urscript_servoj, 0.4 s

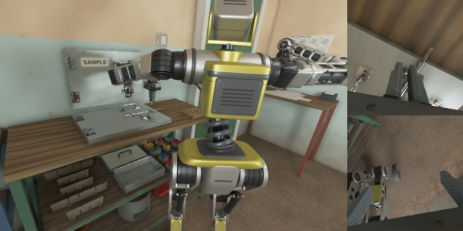R joints 120 89 -96 126 -75 109 -140, 292 -362 255, 0 0 -100, 0 -100 0, 110. L joints 65 50 -64 87 74 -95 -5, 492 302 88, 0 -1 -100, -60 -80 1, 10. Torso joints 382. Base. Camera -603 198 415, 93 -4 -36, -2 -100 6
servoj([2.0911, 1.5596, -1.6738, 2.2074, -1.3090, 1.8992, -2.4515]) # right
rq_move(0) # right
servoj([1.1273, 0.8747, -1.1093, 1.5108, 1.2923, -1.6615, -0.0807]) # left
rq_move(231) # left
set_torso([0.382])
set_base([0.000, 0.000, 0.0000])

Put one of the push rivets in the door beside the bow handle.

servoj([2.0903, 1.5603, -1.6745, 2.2077, -1.3101, 1.8986, -2.4523]) # right
servoj([1.0934, 0.9610, -1.0851, 1.3280, 1.2965, -1.5878, -0.3395]) # left
rq_move(255) # left
set_base([0.000, 0.000, 0.0004])
